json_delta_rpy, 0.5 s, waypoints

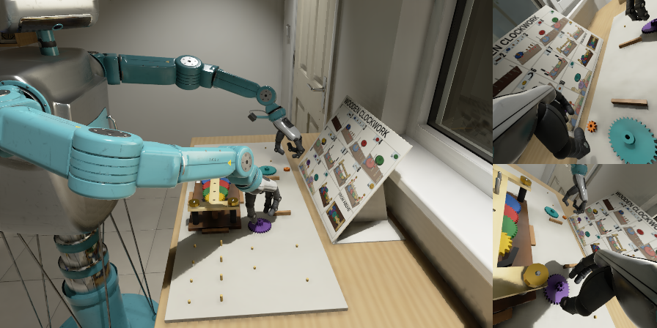R 560 -156 58, 0 0 -100, 76 64 0, 37, tips 15 21 124, 24 73 125, 6 72 125. L 688 172 59, -1 0 -100, -77 64 1, 18, tips 17 -24 107, 17 -70 108, 6 -44 74. Base. Camera 480 -863 564, 5 89 -45, 100 -6 -1

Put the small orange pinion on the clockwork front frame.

{"right": {"thumb": {"thumb_x": -0.4, "thumb_y": -0.6, "thumb_z": 0.0}, "index": {"index_x": 0.0, "index_y": -0.7, "index_z": 0.0}, "middle": {"middle_x": 0.0, "middle_y": -0.3, "middle_z": 0.0}}, "left": {"position": {"x": -0.8, "y": -3.9, "z": -55.8}, "thumb": {"thumb_x": 0.0, "thumb_y": 0.6, "thumb_z": -0.4}, "index": {"index_x": -0.6, "index_y": -0.3, "index_z": 0.0}, "middle": {"middle_x": 0.0, "middle_y": 0.0, "middle_z": 0.4}}, "base": {"forward": 0.0, "left": 0.1, "turn_left": 0.0}}
